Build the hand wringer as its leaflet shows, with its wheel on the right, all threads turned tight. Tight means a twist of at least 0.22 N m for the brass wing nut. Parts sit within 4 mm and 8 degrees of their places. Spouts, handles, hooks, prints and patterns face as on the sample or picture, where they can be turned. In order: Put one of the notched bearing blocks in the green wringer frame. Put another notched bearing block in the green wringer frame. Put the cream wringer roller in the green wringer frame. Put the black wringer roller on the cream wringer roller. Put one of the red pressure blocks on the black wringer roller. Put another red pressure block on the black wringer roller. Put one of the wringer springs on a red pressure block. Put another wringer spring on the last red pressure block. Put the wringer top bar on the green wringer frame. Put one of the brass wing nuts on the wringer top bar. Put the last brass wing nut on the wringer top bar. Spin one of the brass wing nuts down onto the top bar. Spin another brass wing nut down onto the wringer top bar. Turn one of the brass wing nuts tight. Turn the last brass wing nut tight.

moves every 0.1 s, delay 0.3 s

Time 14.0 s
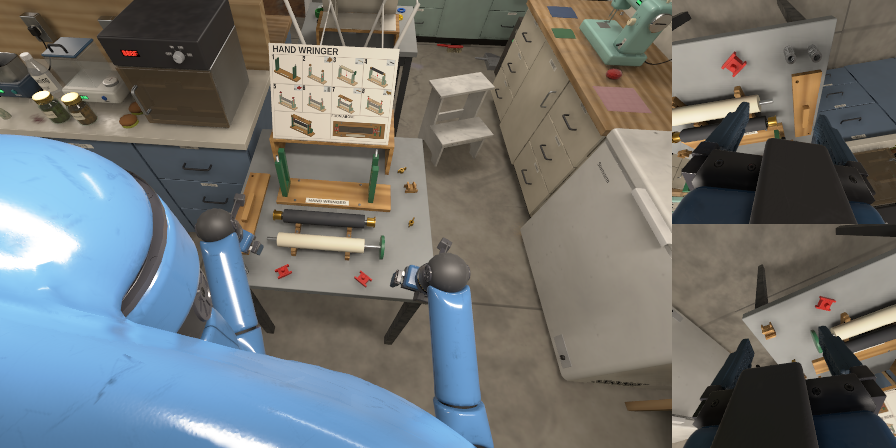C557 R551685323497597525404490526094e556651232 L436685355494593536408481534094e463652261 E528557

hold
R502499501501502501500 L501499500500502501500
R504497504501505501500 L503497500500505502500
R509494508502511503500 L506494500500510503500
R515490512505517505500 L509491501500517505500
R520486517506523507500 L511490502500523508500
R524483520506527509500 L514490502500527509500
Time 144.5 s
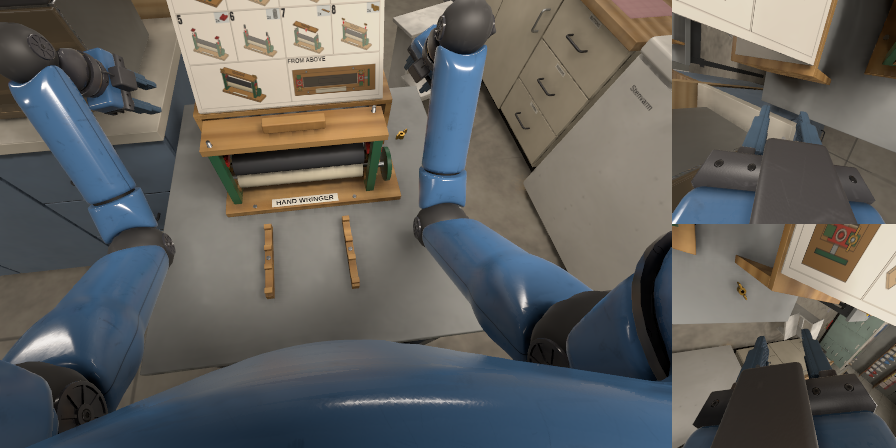C562 R547609404497579562440449562049e551625318 L404609385518579559516557419039e418621301 E493562

R500500500
hold
hold
hold
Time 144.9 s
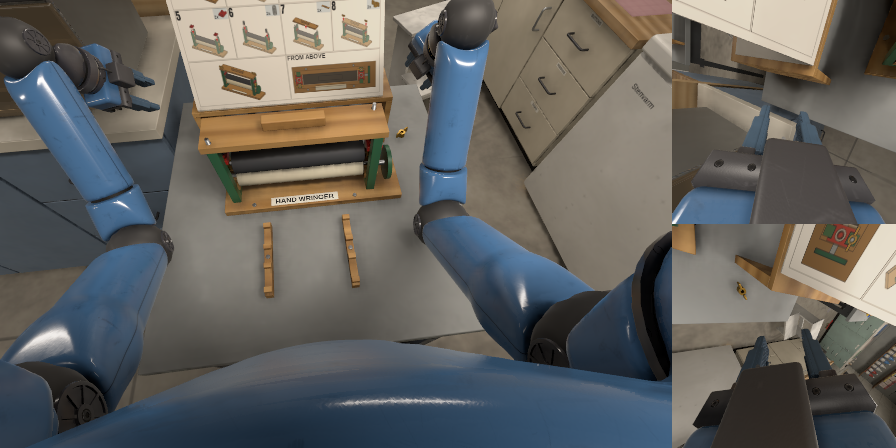C562 R547607404497579562440449562049e551624319 L404608385518579559516557419039e418620301 E493562

R501505502498500500491
R502511504495499501500
R504519507491499502500
R505528510487498502500
R505536512484497503500
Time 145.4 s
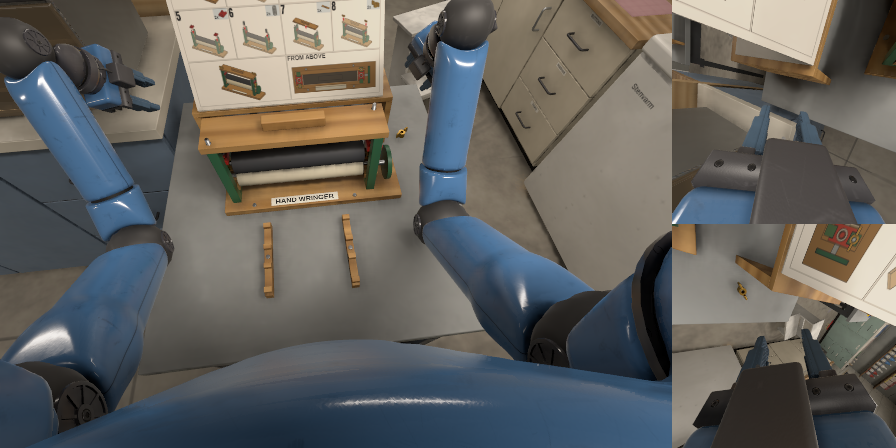C562 R547609404497580561440450563049e551624319 L404608385518579559516557419039e418620302 E493562

R506542513481497504500
R506542511478496504500
R505538507476496504500
R503524501477497505500
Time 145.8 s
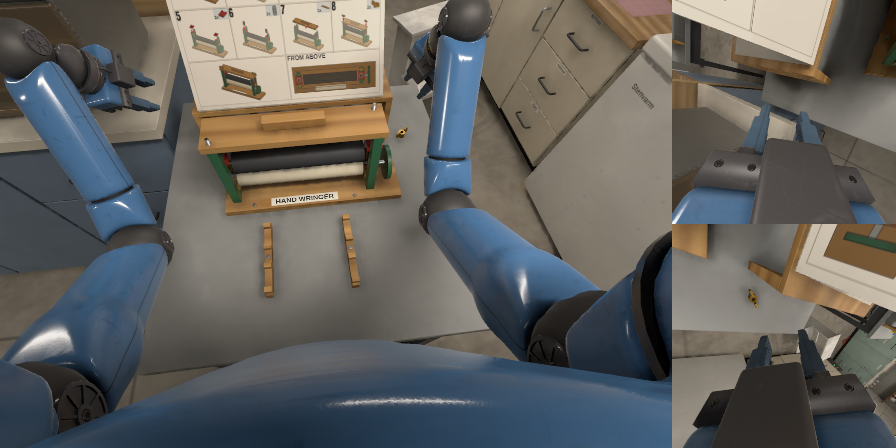C562 R548621409492589544440460569040e554620322 L404608385518579559516557419039e418620302 E493562

R501509496478497506500
R498504493479497506500
R496510491481498505500
R496514491486499504500
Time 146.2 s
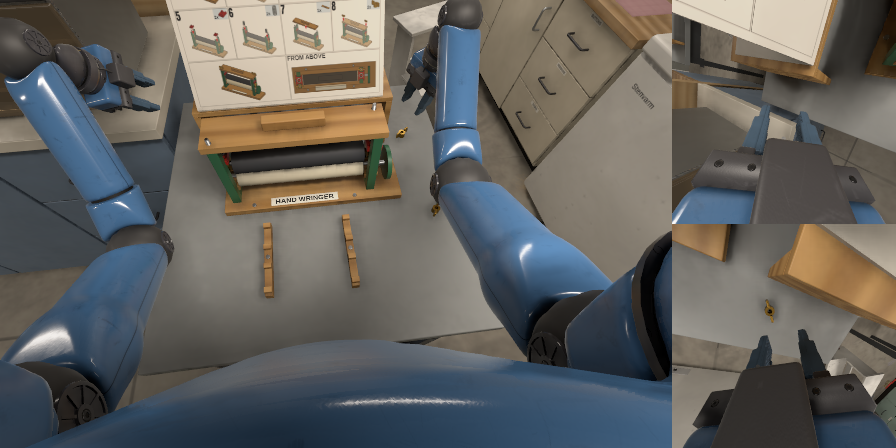C562 R551636412484598510438483576040e557608331 L404608385518579559516557419039e418620301 E493562

R497513494
R498509497
R498504498500500500500
hold
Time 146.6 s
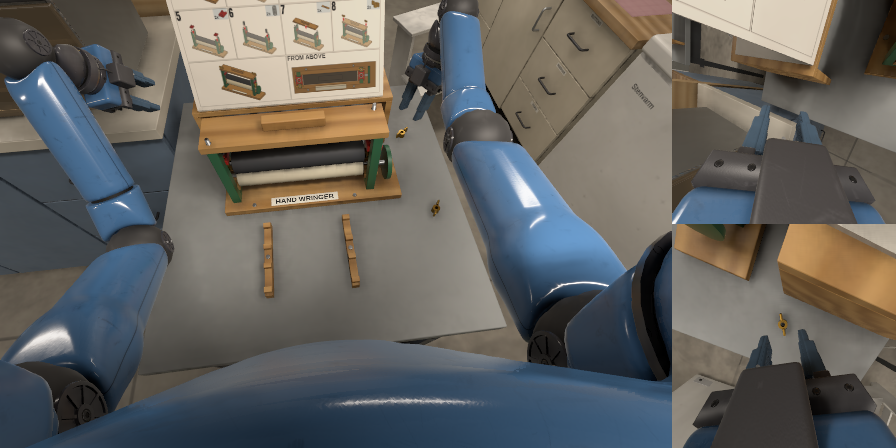C562 R549641408477595480436500577040e559590340 L404608385518579559516557419039e418620301 E493562

hold
hold
R500503499
R498507499500499500500
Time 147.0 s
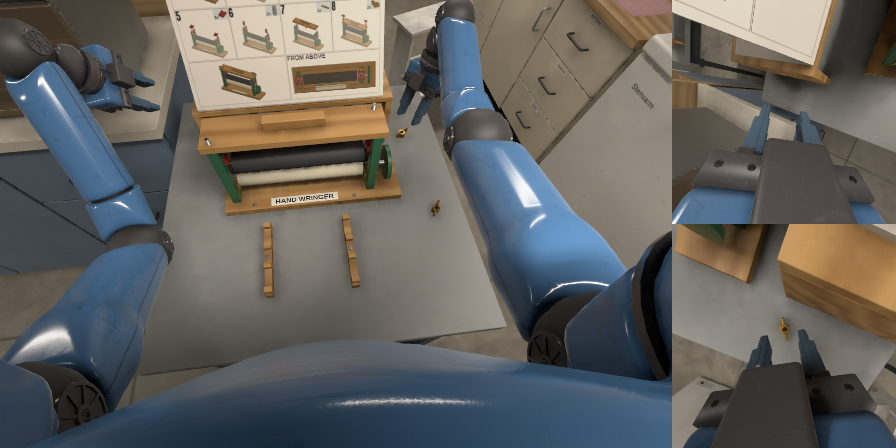C562 R549643408476595480436500577040e559591340 L404608385518579559516557419039e418620301 E493562

R496513497
R495517496
R495519496
R496517496
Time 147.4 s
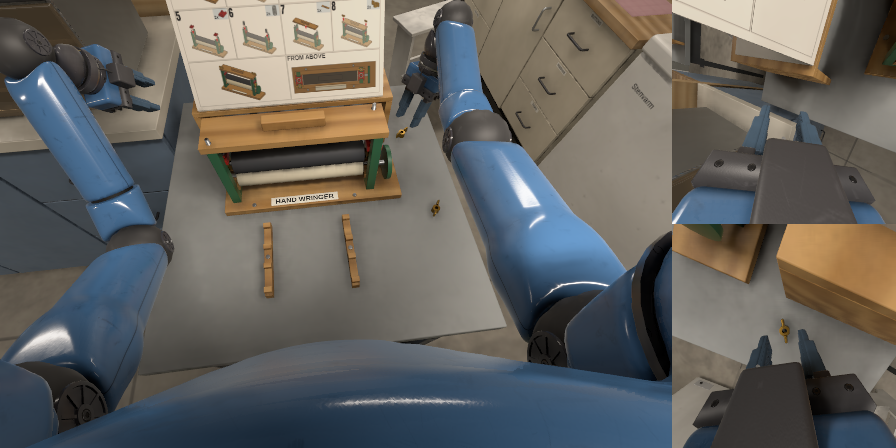C562 R548645407477595480435500576040e558591339 L404608385518579559516557419039e418620301 E493562

R497513497
R498509498
R499504499
hold
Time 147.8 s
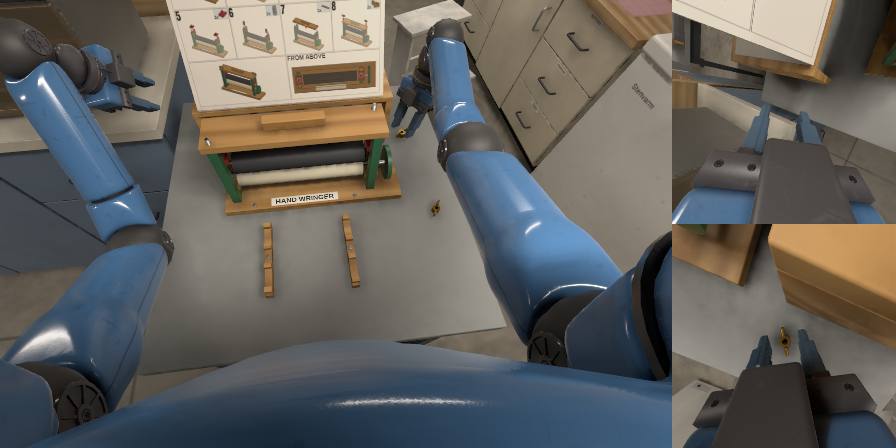C562 R546653406477595480435500576040e557596338 L404608385518579559516557419039e418620301 E493562

hold
R500499500500500500473
hold
hold
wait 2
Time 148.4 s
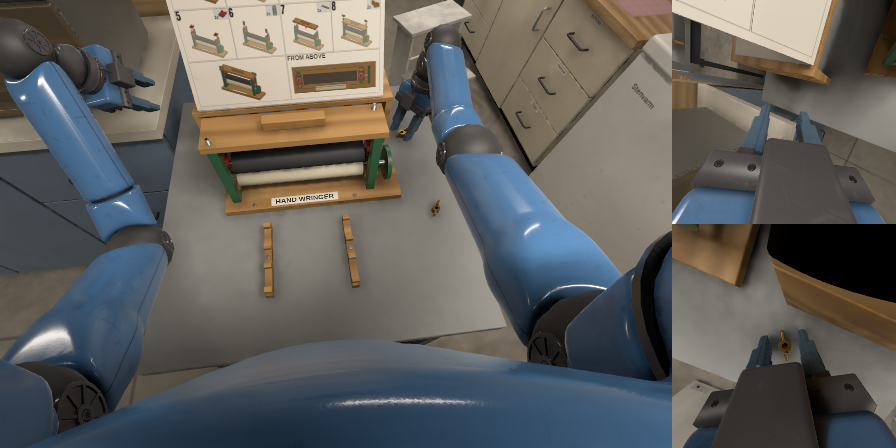C562 R546655405477595480435500576040e557597337 L404608385518579559516557419039e418620301 E493562

hold
hold
R500500499500500500494
hold
hold
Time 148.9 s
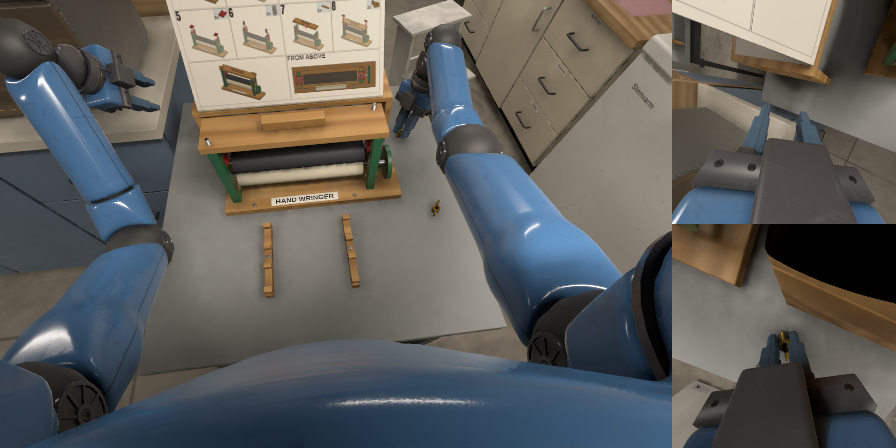C562 R546655405477595480435500576017e557597337 L404608385518579559516557419039e418620301 E493562

hold
R500500500
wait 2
R500495500
R500489501501500500500
